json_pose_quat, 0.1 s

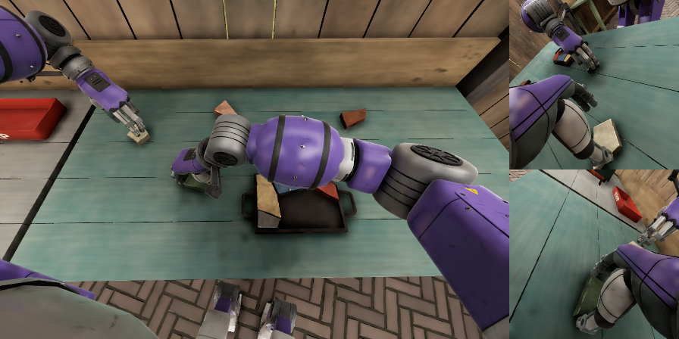R 329 218 22, 0 2 -100, 4 100 2, 67, tips 15 6 124, 23 89 126, 6 87 125, -10 40 66. L 428 461 67, 0 -2 -100, 25 97 -1, 73, tips 15 -3 124, 24 -91 125, 6 -91 125, -10 -41 66. Base. Head 15 60. Camera 151 17 476, 48 13 -86, 26 -97 0
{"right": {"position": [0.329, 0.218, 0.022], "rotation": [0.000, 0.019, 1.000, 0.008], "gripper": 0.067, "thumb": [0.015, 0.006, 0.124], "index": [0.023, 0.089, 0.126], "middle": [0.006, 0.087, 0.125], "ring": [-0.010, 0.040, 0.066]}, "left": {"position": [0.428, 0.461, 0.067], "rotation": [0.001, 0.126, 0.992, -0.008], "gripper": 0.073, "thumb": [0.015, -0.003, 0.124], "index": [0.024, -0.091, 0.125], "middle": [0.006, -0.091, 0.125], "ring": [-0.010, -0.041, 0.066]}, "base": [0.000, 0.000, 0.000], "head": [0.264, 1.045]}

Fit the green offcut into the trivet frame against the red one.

{"right": {"gripper": 0.050, "thumb": [0.015, 0.020, 0.124], "index": [0.023, 0.085, 0.126], "middle": [0.006, 0.083, 0.125], "ring": [-0.010, 0.040, 0.063]}, "left": {"thumb": [0.015, -0.002, 0.124], "index": [0.024, -0.090, 0.125]}, "head": [0.263, 1.042]}
